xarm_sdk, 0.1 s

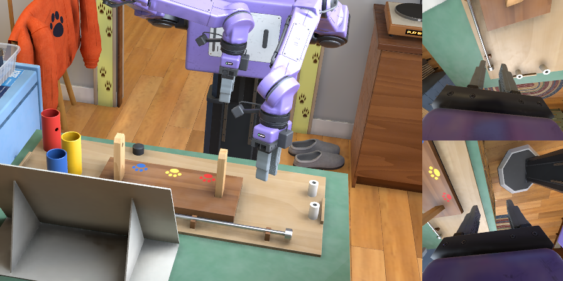R 315 -23 190, 1 -4 -100, -100 3 -1, 60. L 641 109 166, 13 0 -99, -87 47 -12, 32. Base. Camera 1998 94 1066, -85 -7 -52, -13 99 7
right.set_servo_cartesian([315.0, -23.0, 190.5, -179.5, -2.5, -91.6])
right.set_gripper_position(540)
left.set_servo_cartesian([640.6, 109.5, 165.9, -173.4, 3.3, -118.0])
left.set_gripper_position(286)
base.move(0.0, 0.0, 0.0)

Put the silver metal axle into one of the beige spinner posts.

right.set_servo_cartesian([307.7, -16.2, 191.1, -180.3, -0.3, -91.6])
left.set_servo_cartesian([668.6, 101.9, 106.8, -169.6, 1.3, -98.4])
base.move(0.1, 0.0, 0.0)
